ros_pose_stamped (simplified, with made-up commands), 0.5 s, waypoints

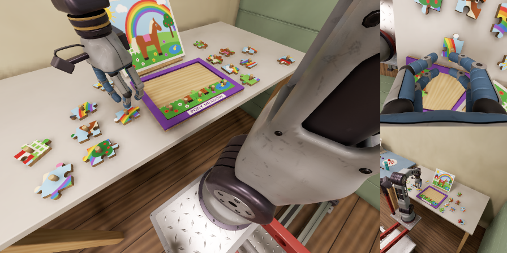R 635 110 83, 0 -2 -100, 95 31 -1, 20, tips 18 -18 147, 18 18 147, -18 18 147, -18 -18 147. Base. Camera 301 146 328, 49 -36 -79, -59 -81 0
pose: {position: {x: 0.6354, y: 0.1098, z: 0.0834}, orientation: {x: 0.587, y: 0.810, z: -0.007, w: 0.004}}
gripper: {position: 0.0200}
thumb: {thumb_x: 0.0184, thumb_y: -0.0184, thumb_z: 0.1469}
index: {index_x: 0.0184, index_y: 0.0175, index_z: 0.1470}
middle: {middle_x: -0.0184, middle_y: 0.0181, middle_z: 0.1467}
ring: {ring_x: -0.0184, ring_y: -0.0176, ring_z: 0.1465}
base: {forward: 0.0000, left: 0.0000, turn_left: 0.000}

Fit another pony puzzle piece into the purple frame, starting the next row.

pose: {position: {x: 0.6714, y: 0.3094, z: 0.0817}, orientation: {x: 0.509, y: 0.861, z: 0.001, w: 0.003}}
gripper: {position: 0.0205}
index: {index_x: 0.0184, index_y: 0.0177, index_z: 0.1469}
middle: {middle_x: -0.0184, middle_y: 0.0182, middle_z: 0.1470}
ring: {ring_x: -0.0184, ring_y: -0.0180, ring_z: 0.1470}
